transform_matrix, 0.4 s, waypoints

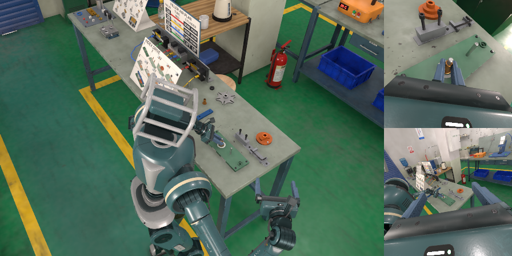R 316 -352 495, 44 89 -13, 89 -45 -1, 110. L 417 217 39, 70 -43 -58, -52 -85 0, 15. Base. Camera -195 -826 1467, 26 62 -74, 93 -37 1
right matrix: 0.066 0.893 0.445 0.316 0.111 -0.449 0.886 -0.352 0.992 -0.009 -0.128 0.495; gripper: 0.110
left matrix: 0.495 -0.521 0.695 0.417 -0.299 -0.854 -0.426 0.217 0.816 0.003 -0.579 0.039; gripper: 0.015
base: 0.000 0.000 0.000

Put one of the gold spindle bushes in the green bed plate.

left matrix: 0.492 -0.521 0.698 0.416 -0.298 -0.854 -0.427 0.217 0.818 0.002 -0.576 0.038; gripper: 0.030
